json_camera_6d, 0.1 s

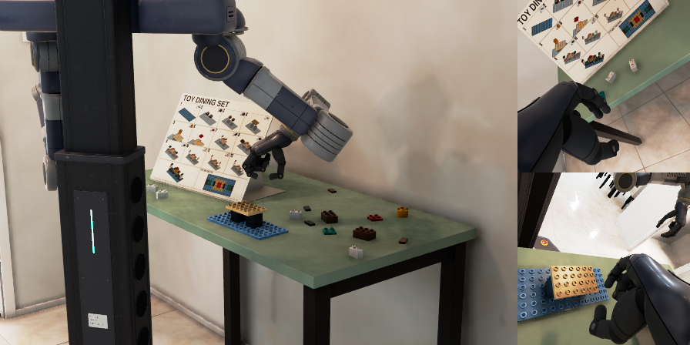R 12 21 2121, -8 96 25, -100 -8 -3, 16, tips 17 25 106, 18 69 108, 6 43 74, -10 40 66, -21 39 59. L -481 -36 2319, 1 97 24, -78 16 -61, 41, tips 15 -18 124, 24 -75 126, 7 -75 126, -10 -40 66, -21 -39 60. Base. Camera 1413, -1 -97 -24
{"right": {"position": [0.012, 0.021, 2.121], "rotation": [0.007, 0.254, -0.967, -0.997, -0.079, -0.028], "gripper": 0.016, "thumb": [0.017, 0.025, 0.106], "index": [0.018, 0.069, 0.108], "middle": [0.006, 0.043, 0.074], "ring": [-0.010, 0.040, 0.066], "little": [-0.021, 0.039, 0.059]}, "left": {"position": [-0.481, -0.036, 2.319], "rotation": [0.631, 0.182, -0.754, -0.775, 0.160, -0.611], "gripper": 0.041, "thumb": [0.015, -0.018, 0.124], "index": [0.024, -0.075, 0.126], "middle": [0.007, -0.075, 0.126], "ring": [-0.010, -0.040, 0.066], "little": [-0.021, -0.039, 0.060]}, "base": [0.000, 0.000, 0.000]}

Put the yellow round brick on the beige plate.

{"right": {"position": [0.020, 0.015, 2.125], "rotation": [-0.149, 0.253, -0.956, -0.986, -0.109, 0.125], "gripper": 0.016, "thumb": [0.017, 0.025, 0.106], "index": [0.018, 0.068, 0.108], "middle": [0.006, 0.043, 0.073], "ring": [-0.010, 0.040, 0.066], "little": [-0.021, 0.039, 0.059]}, "left": {"position": [-0.482, -0.036, 2.319], "rotation": [0.631, 0.182, -0.754, -0.775, 0.160, -0.611], "gripper": 0.042, "thumb": [0.015, -0.019, 0.124], "index": [0.023, -0.075, 0.126], "middle": [0.007, -0.075, 0.126], "ring": [-0.010, -0.040, 0.066], "little": [-0.021, -0.039, 0.059]}, "base": [0.000, 0.000, 0.000]}
